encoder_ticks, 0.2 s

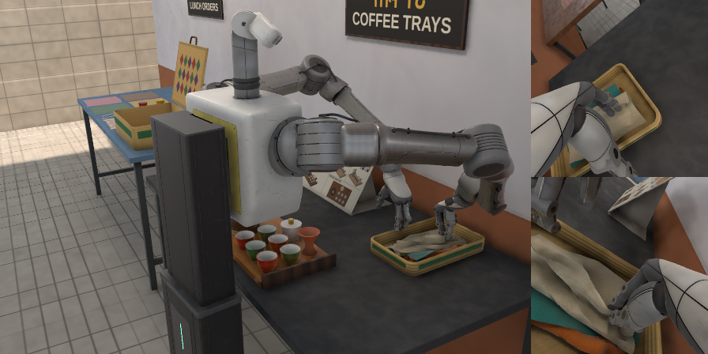R joints 78 40 -116 64 -23 29 98, 687 -122 39, 0 -7 -100, 25 97 -7, 0, tips 17 39 136, 26 53 135, 7 55 136, -11 43 66. L joints 94 31 -115 84 -59 35 138, 548 -10 104, 3 31 -95, 8 95 31, 94, tips 10 4 134, 26 -106 136, 7 -106 136, -11 -43 71. Torso joints 784. Base. Camera -579 -1065 828, 50 79 -36, 83 -55 -4
2930,2505,732,2781,1782,2381,3168,0,17,39,136,26,53,135,7,55,136,-11,43,66,3116,2398,740,3005,1373,2448,3613,94,10,4,134,26,-106,136,7,-106,136,-11,-43,71,784,0,0,2048

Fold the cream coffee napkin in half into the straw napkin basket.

2920,2514,751,2784,1787,2386,3151,0,19,62,128,23,44,132,6,45,131,-11,44,62,3116,2398,739,3005,1373,2448,3613,94,9,4,134,25,-106,136,7,-106,136,-11,-43,71,784,0,0,2048
